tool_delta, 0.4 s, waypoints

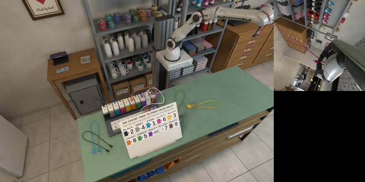R 946 515 1118, 94 32 14, -15 1 99, 0, tips 24 53 154, 26 79 156, 9 64 89, -14 61 79, -31 59 72. Base. Camera 1960, -5 73 69, 100 7 0

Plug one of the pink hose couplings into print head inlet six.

R500500498500500500500t504523487i504479488m500500500r500500500l501500501 B500453500
